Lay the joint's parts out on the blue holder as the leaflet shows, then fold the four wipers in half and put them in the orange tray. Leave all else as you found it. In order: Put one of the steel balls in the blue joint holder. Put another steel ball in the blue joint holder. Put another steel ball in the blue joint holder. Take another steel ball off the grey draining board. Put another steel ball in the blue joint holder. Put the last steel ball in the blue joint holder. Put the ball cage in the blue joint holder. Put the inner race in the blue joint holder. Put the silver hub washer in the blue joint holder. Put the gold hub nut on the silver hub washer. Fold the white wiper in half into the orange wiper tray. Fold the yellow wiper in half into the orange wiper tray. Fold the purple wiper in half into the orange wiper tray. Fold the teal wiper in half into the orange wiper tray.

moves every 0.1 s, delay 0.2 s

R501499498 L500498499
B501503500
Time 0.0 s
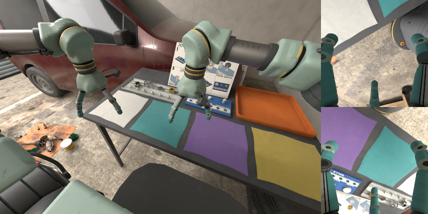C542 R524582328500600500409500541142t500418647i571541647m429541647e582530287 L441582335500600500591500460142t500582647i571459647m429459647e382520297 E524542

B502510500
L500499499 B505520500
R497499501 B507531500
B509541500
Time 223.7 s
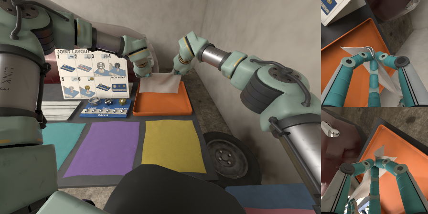C542 R527575407498573568502568427004t500490647i508506647m491506648e563538305 L479579407498573568498432573004t500510647i508494647m492494648e427511327 E518542

R501506505506500500500 L501512508505500500500
R501505504505500500500 L501511507505500500500
R501504504505500500500 L501511507505500500500
R501503503 L501509506505501500500
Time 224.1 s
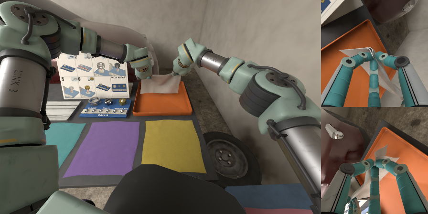C542 R527577410498568573502573432004t500490647i508506647m491506648e564541305 L479583410498569573498427569004t500510647i508494647m492494648e428514329 E518542

R501503502503500500500 L501507505
R501501501 L500505503503500500500
R500500500502500500500 L500502502
hold
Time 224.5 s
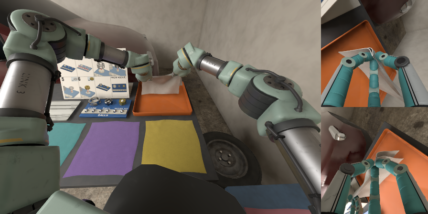C542 R527579412498565576502576435004t500490647i508506647m491506648e564543306 L479587413498565576498424565004t500510647i508494647m492494648e428517330 E518542

hold
hold
hold
hold
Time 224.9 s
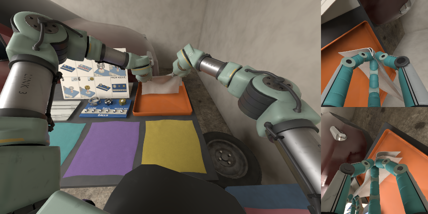C542 R527579412498564576502577436004t500490647i508506647m491506648e564544306 L479587414498564577498423564004t500510647i508494647m492494648e429518331 E518542

hold
hold
hold
hold
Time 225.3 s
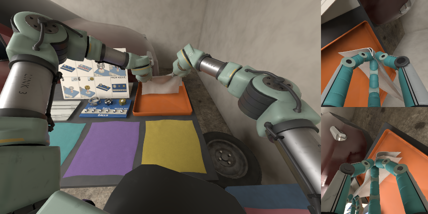C542 R527579412498564577502577436004t500490647i508506647m491506648e564544306 L479587414498564577498423564004t500510647i508494647m492494648e429518331 E518542

hold
hold
hold
hold
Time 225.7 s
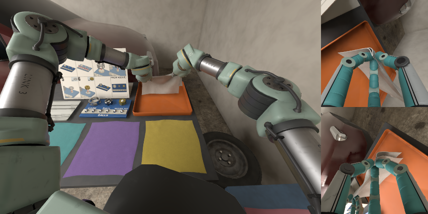C542 R527579412498564577502577436004t500490647i508506647m491506648e564544306 L479587414498564577498423564004t500510647i508494647m492494648e429518331 E518542

hold
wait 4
R501500497 L501500498
R501503497 L501503498
R501505497499500500500 L501506497499500501500
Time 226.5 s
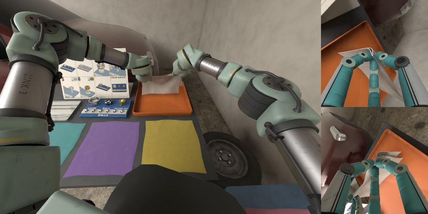C542 R527579412498564577502577436004t500490647i508506647m491506648e564544306 L479587414498564577498423564004t500510647i508494647m492494648e429518331 E518542

R501507497 L500507497
R501507497 L500507496
R501507496499500501500 L500506496499500500500
R501506494498500501500 L501505494498500500500
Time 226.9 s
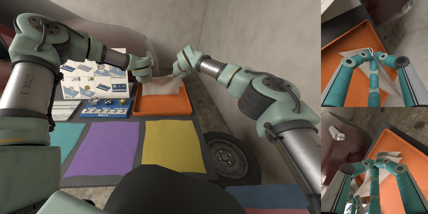C542 R527581412498565576502576435004t500490647i508506647m491506648e564545306 L479589413498565576498424565004t500510647i508494647m492494648e429519331 E518542

R501505492 L501504493497500500500
R501504491497500500500 L501504491
R501503491 L501503491498500500500
R501503491497500500500 L500503491498500500500
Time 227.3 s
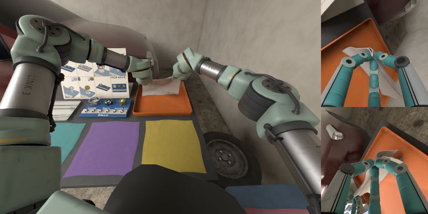C542 R527583411497566575501575434004t500490647i508506647m491506648e566546306 L479592412498566575498425566004t500510647i508494647m492494648e429520332 E518542

R500503491 L500503491497500500500
R501503491497500500500 L500503490497500500500
R501503491 L501503490497500500500
R501503491497500500500 L501503491
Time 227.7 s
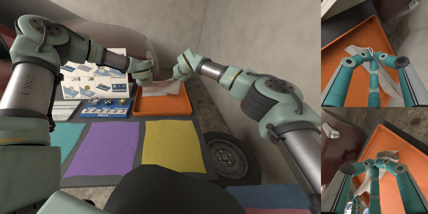C542 R527585408498568573501573432004t500490647i508506647m491506648e567546306 L479594409498569573498427569004t500510647i508494647m492494648e429519332 E518542

R501503490 L501503491498500500500
R501503491497500500500 L501503492498500500500
R501502492 L500502492498500500500
R500501495
